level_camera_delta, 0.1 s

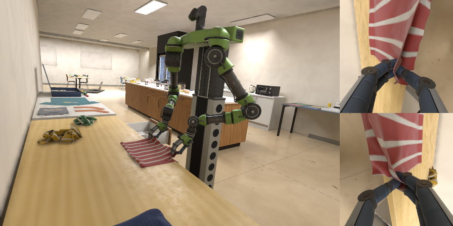R -109 479 1339, -68 60 -43, -50 -80 -32, 0, tips 0 0 142, 12 4 148, -12 3 147. L 57 479 1077, -68 60 -43, 50 80 32, 0, tips 0 3 144, 12 -2 147, -12 -4 147. Base. Camera 1309, 2 21 98, 100 -7 0

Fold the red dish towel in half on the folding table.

R505507503499500502501t500521487i500477486m500477487 L505506503498500502500t500474483i500521487m500524487 B500500500
